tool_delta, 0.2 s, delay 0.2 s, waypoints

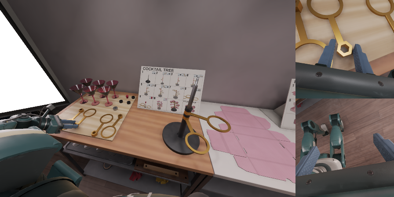R 305 191 -26, 0 100 0, 90 0 -43, 110. L -445 465 404, 49 67 56, 75 1 -66, 37. Base. Head 25 34. Camera 497, 0 56 83, 100 0 0

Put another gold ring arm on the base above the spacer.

R500500500 L499500501499500500464 B500499500 E499500
